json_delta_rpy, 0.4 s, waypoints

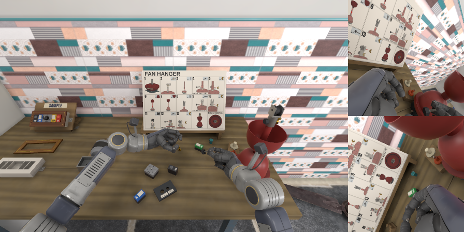R 534 -131 922, 62 77 -11, 62 -58 -53, 0, tips 18 37 106, 20 52 108, 7 45 64, -10 43 57, -22 42 51. L 557 -28 929, -32 -92 -22, -95 31 10, 18, tips 16 -23 106, 17 -69 108, 6 -43 74, -10 -40 66, -21 -39 59. Base. Head 0 36. Camera 121 0 1381, 81 0 -59, 0 -100 0

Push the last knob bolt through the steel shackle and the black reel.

{"right": {"position": {"x": 10.5, "y": 22.5, "z": 11.1}, "rotation": {"roll": 7.5, "pitch": -5.6, "yaw": 2.7}, "grip": 0.01, "thumb": {"thumb_x": 0.0, "thumb_y": 5.0, "thumb_z": -1.9}, "index": {"index_x": 0.5, "index_y": -5.6, "index_z": -3.0}, "middle": {"middle_x": 0.0, "middle_y": 0.3, "middle_z": -0.2}, "ring": {"ring_x": -0.4, "ring_y": 0.3, "ring_z": -0.3}, "little": {"little_x": 0.3, "little_y": 0.2, "little_z": -0.3}}, "left": {"position": {"x": 1.2, "y": -26.7, "z": -24.7}, "rotation": {"roll": -5.2, "pitch": 1.0, "yaw": -2.9}, "grip": 0.17, "thumb": {"thumb_x": 1.0, "thumb_y": -1.8, "thumb_z": 0.0}, "index": {"index_x": 0.2, "index_y": 0.1, "index_z": -0.3}, "middle": {"middle_x": 0.3, "middle_y": -0.1, "middle_z": 0.3}, "ring": {"ring_x": 0.0, "ring_y": -0.5, "ring_z": 0.6}, "little": {"little_x": -0.4, "little_y": 0.0, "little_z": -0.7}}}
